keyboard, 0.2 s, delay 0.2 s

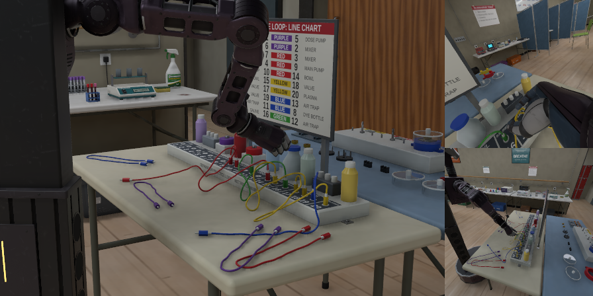R 150 352 1553, 32 62 72, 88 10 -47, 14, tips 13 21 105, 12 58 105, 5 37 62, -8 34 55, -18 33 50. Base. Camera 526, 0 22 97, 100 0 0

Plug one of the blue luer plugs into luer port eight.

> x1 B 33 33 -2.0
